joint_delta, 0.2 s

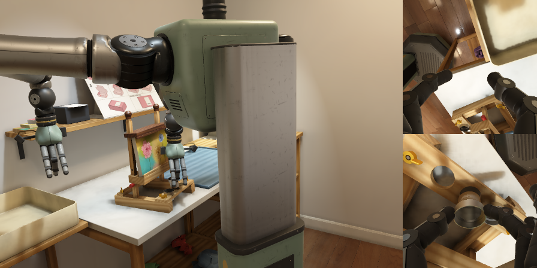R joints 85 15 -113 99 -64 -9 6, 455 -27 107, 2 4 -100, -97 23 0, 34, tips 0 -27 144, 23 78 145, 0 24 146, -23 79 145. L joints 120 75 -128 117 -79 3 -51, 420 421 249, 0 -1 -100, 100 0 0, 44, tips 0 32 145, 23 -102 130, 0 -30 146, -23 -102 130. Torso joints 858. Base. Camera -710 503 560, 85 -48 -21, -51 -86 -6

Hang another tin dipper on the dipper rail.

R483555502532557476461485t500509497i500500500m500487496r500500500 L500500500500500500500501t500500500i500500500m500499500r500500501 B500500500
